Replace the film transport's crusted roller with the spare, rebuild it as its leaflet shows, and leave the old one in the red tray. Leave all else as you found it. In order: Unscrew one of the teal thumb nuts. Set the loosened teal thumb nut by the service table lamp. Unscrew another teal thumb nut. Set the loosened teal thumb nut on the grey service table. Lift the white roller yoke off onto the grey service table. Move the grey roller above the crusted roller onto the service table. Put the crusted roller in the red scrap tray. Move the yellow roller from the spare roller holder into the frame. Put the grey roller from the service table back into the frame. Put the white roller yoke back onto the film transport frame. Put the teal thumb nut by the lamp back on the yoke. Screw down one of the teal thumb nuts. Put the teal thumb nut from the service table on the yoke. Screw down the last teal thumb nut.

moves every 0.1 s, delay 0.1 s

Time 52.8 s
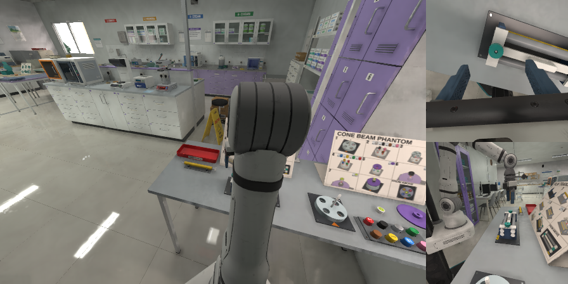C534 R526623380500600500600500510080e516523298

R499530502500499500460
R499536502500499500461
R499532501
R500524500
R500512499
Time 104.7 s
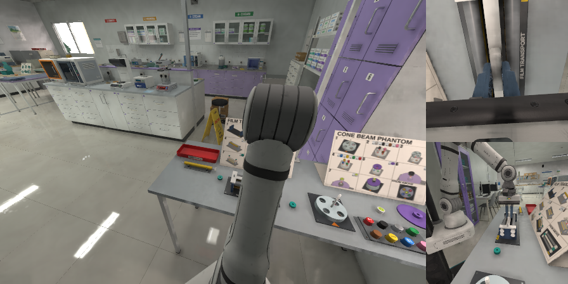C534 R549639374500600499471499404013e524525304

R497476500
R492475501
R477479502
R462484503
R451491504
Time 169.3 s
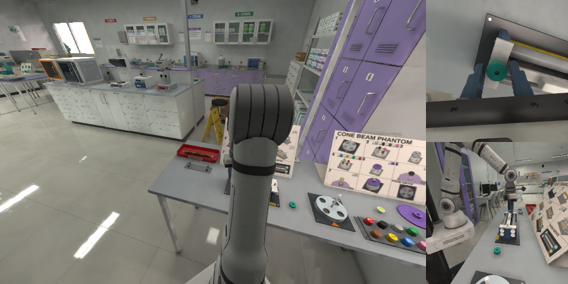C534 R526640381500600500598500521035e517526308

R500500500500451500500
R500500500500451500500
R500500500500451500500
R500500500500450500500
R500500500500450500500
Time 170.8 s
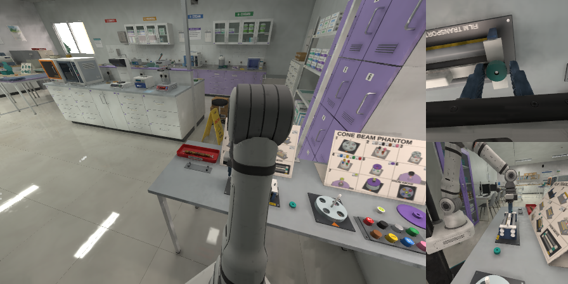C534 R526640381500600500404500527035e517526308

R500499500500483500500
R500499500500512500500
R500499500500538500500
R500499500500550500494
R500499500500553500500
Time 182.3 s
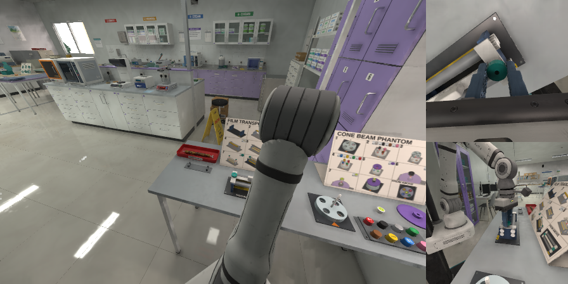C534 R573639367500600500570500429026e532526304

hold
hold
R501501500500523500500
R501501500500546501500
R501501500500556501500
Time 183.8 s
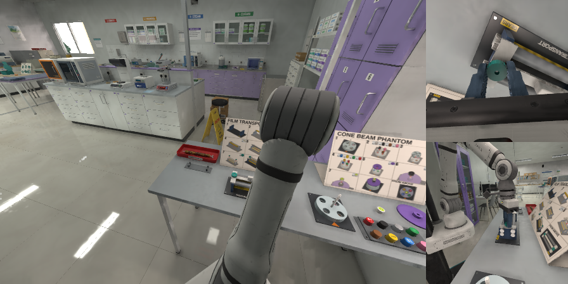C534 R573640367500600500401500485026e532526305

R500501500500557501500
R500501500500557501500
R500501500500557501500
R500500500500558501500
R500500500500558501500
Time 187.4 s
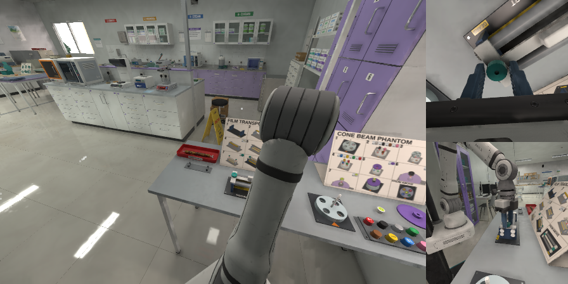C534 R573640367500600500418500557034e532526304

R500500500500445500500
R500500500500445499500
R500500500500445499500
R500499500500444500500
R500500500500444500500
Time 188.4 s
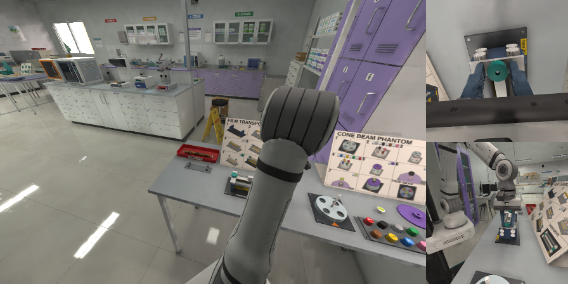C534 R573640367500600500486500401034e532526305

R500499500500445500500
R500500500500448500488
R500500499500461500500
R500500500500481500500
R500500500500513500500
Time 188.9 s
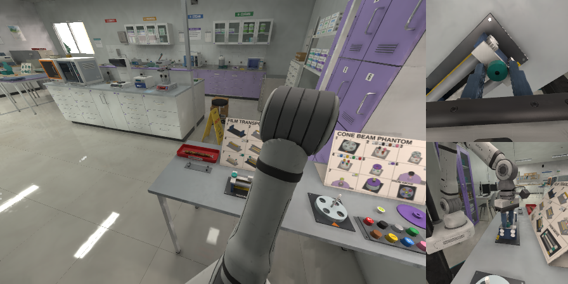C534 R573640367500600500566500425027e532526305

R500500500500541500500
R500500500500554500500
R500500500500557500495
R500500500500557500500
R500500500500556500500
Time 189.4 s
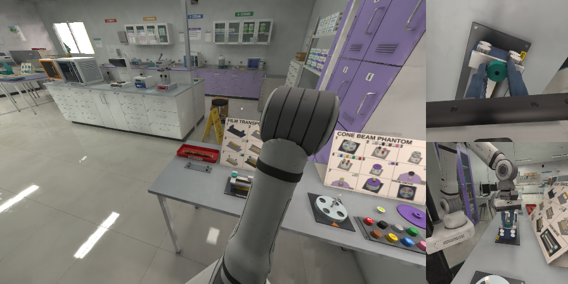C534 R573640367500600500493500400026e532526305

R500500500500556500500
R500500500500557500500
R500500500500557500500
R500500500500557500500
R500500500500556500500
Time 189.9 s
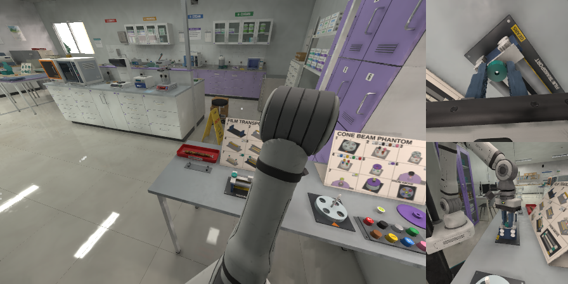C534 R573640367500600500410500456026e532526305

R500500500500556500500
R500500500500557500500
R500500500500557500500
R500500500500556500500
R500500500500556500500
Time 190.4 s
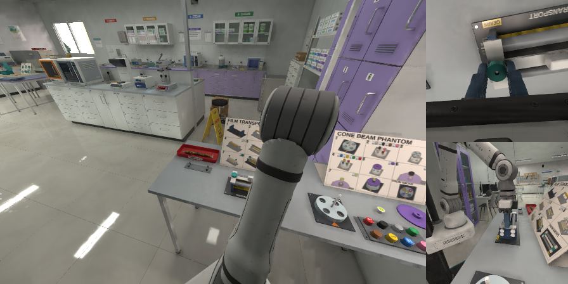C534 R573640367500600499412500547026e532526305

R500500500500557500500
R500500500500557500500
R500500500500557500500
R500500500500556500500
R501500500500556500500
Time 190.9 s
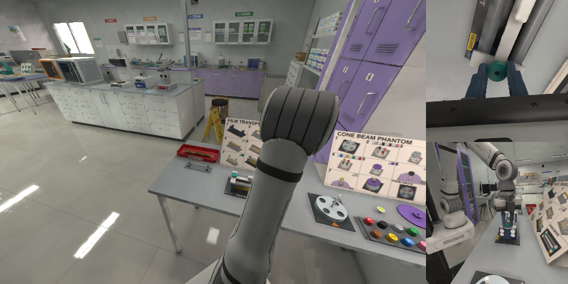C534 R573640367500600499507501600026e532526305

R501500500500557500500
R500500500500557500500
R500500500500557500500
R500500500500556500500
R500500500500556500500
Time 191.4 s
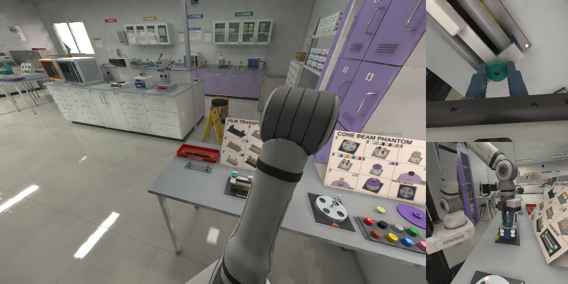C534 R573640367500600500584501553026e532526305

R500500500500557500500
R500500500500553500510
R500500500500533500509
R500500500500512500500
hold
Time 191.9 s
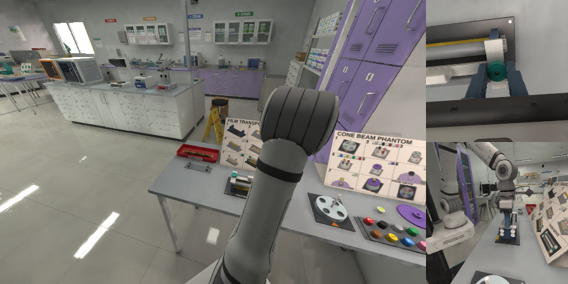C534 R573640367500600500594500465026e532526305

R500500500500500500500
hold
hold
hold
hold
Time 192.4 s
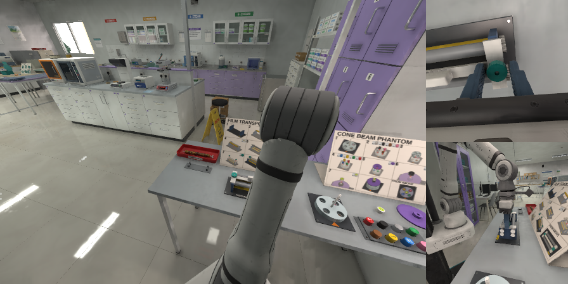C534 R573640367500600500594500465035e532526305

hold
R500500500500477500500
R500500500500455500500
R500500500500446500500
R500499500500445500500
R500499500500444500500
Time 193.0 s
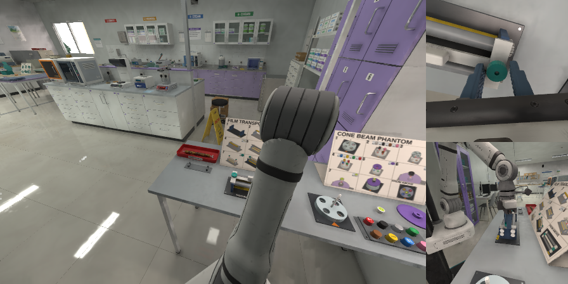C534 R573640367500600500596500526035e532526305

R500500500500444500500
R500500500500445500500
R500500500500445500500
R500500499500444500500
R500500499500444500500
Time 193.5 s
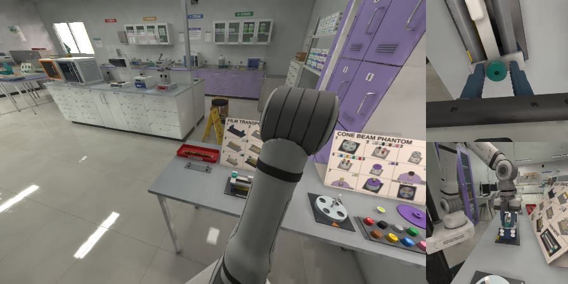C534 R573640367500600500527500596035e532526305

R500500500500445500500
R500500501500445500500
R500500500500445500500
R500499500500445500500
R500499500500444500500
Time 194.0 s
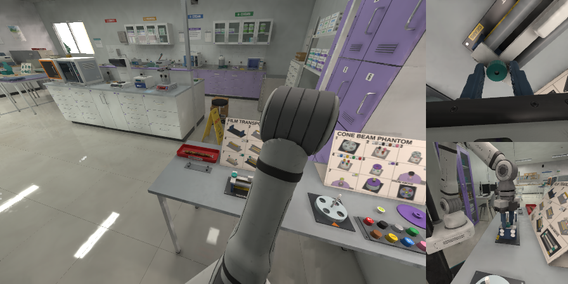C534 R573640367500600500432500573035e532526305

R500500500500444500500
R500500500500445500500
R500500500500445500500
R500500500500444500500
R500500500500444500500
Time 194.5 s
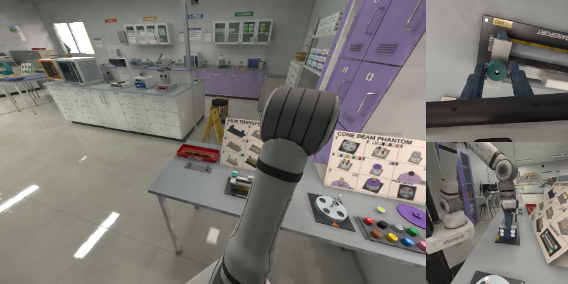C534 R573640367499600500402499480035e532526305

R500500500500445499500
R500500500500445499500
R500500500500445500500
R500500500500445500500
R500500500500444500500
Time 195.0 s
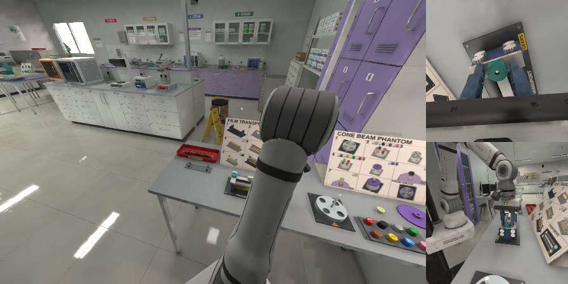C534 R573640367500600499466499406035e532526305

R500499500500444500500
R500499500500445500500
R500500500500448500487
R500500500500461500500
R500500500500481500500
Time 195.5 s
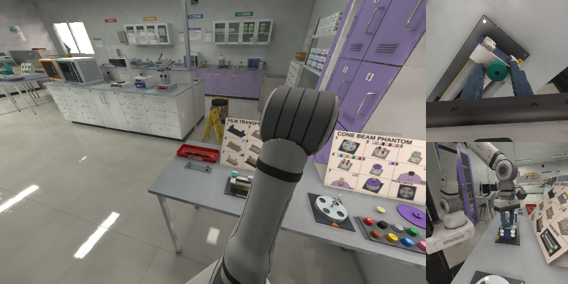C534 R573640367500600499554500416035e532526305

R500500500500513500500
R500500500500541500500
R500500500500554500495
R500500500500557500500
R500500500500557500500
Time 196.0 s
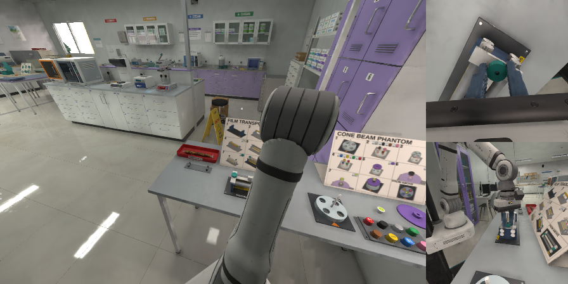C534 R573640367500600499514499401026e532526305

R500500500500556500500
R500500500501556500500
R500500500501557500500
R500500500500557500500
R500500500500556500500
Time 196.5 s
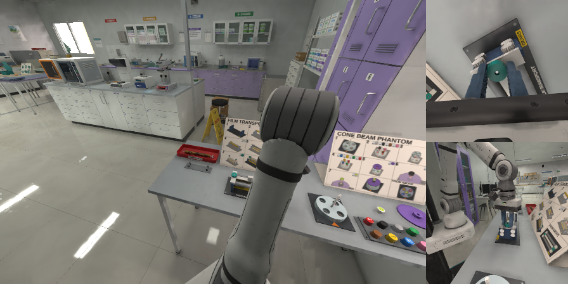C534 R573640367500600500421500439026e532526305

R500500500500556500500
R500500500500557500500
R500500500500557500500
R500500500500556500500
R500500500500556500500
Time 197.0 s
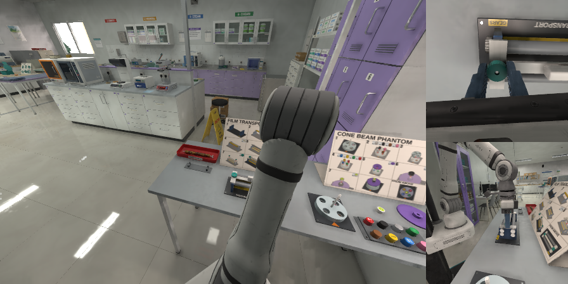C534 R573640367500600500407500537026e532526305

R500500500500557500500
R500500500500557500500
R500500500500557500500
R500500500500556500500
R500500500500556500500
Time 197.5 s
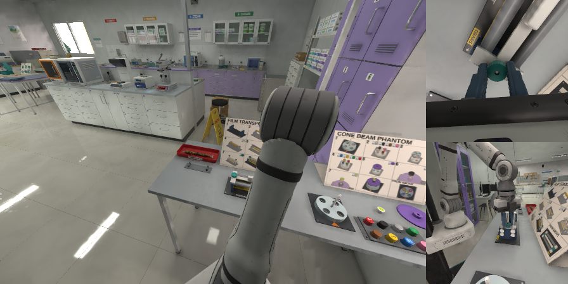C534 R573640367500600499476501597026e532526305

R500500500500557500500
R500500500500557500500
R500500500500556500500
R500500500500556500500
R500500500500557500500
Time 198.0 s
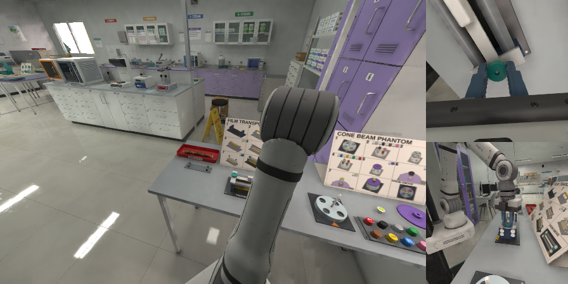C534 R573640367500600499578501562026e532526305

R500500500500557500500
R500500500500557500500
R500500500500553500510
R500500500500533500509
R500500500500512500500
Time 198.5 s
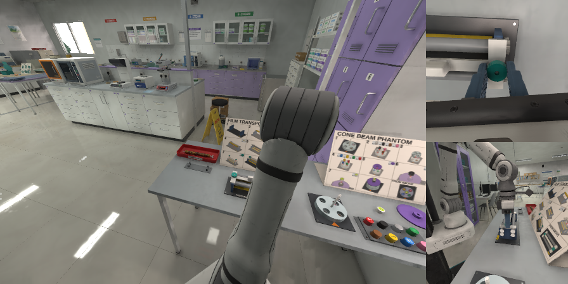C534 R573640367500600500595500469027e532526305

hold
hold
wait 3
R500500500500480500500
R500500500500459500500
R500500500500451500500
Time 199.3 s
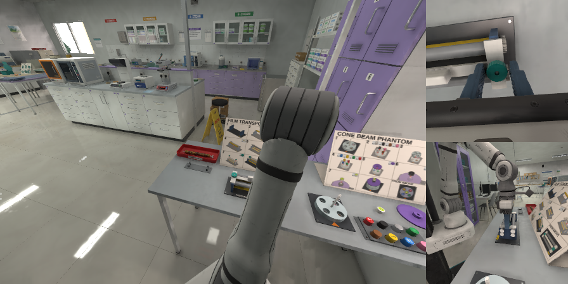C534 R573640367500600500599500484035e532526305

R500499500500451500500
R500499500500450500500
R500500500500450500500
R500500500500451500500
R500500500500451500500
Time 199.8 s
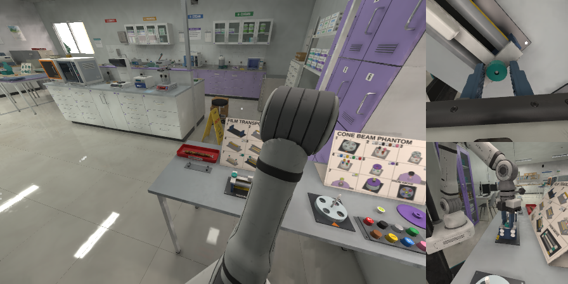C534 R573640367500600499573500569035e532526305

R500500500500450500500
R500500500500450500500
R500500500500451500500
R500500500500451500500
R500500500500450500500
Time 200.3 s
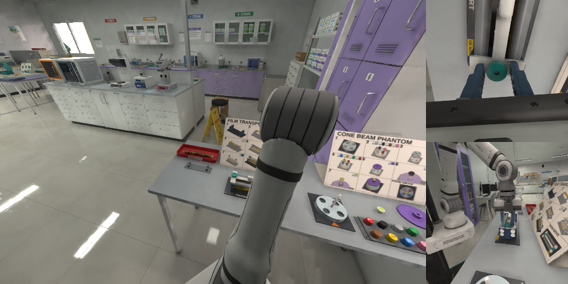C534 R573640367500600500490500599035e532526305

R500500500500450500500
R500499500500451500500
R500499500500453500487
R500500500500465500500
R500500500500482500500
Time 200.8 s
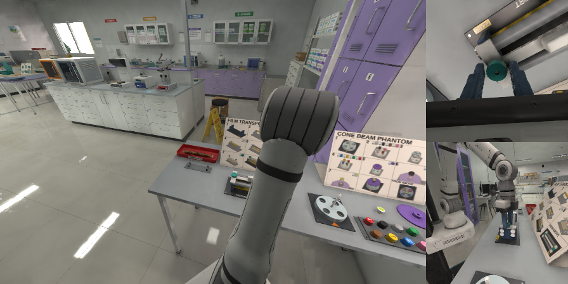C534 R573640367500600500417500555028e532526305

R500500500500511500500
R500500500500538500500
R500500500500551500494
R500500500500553500500
R500500500500553500500
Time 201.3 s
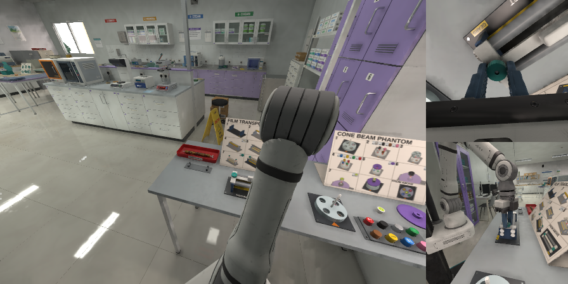C534 R573640367500600500442500582027e532526305

R500500500500553500500
R500500500500553500500
R500500500500553500500
R500500500500553500500
R500500500500553500500
